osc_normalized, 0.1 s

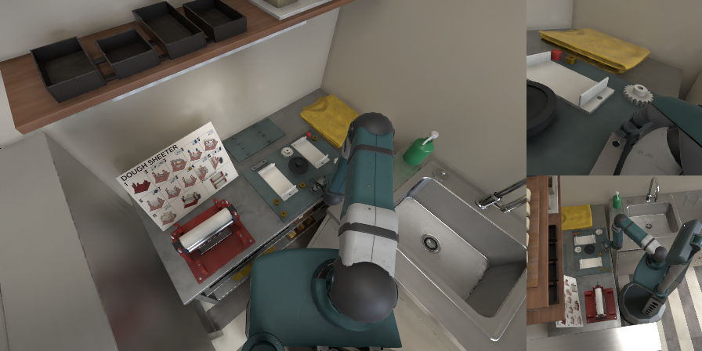R 558 -86 24, 32 32 -89, 71 -70 0, 59, tips 16 -3 125, 15 98 125, 7 44 64. Base. Camera 9 174 971, 53 1 -85, 1 -100 0

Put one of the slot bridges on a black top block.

[-0.002, 0.001, 0.003, 0.000, 0.000, 0.000, 0.08, 0.000, 0.000, 0.000, 0.000, 0.000, 0.000, 0.000, 0.000, 0.000, 0.000, 0.000, 0.000]
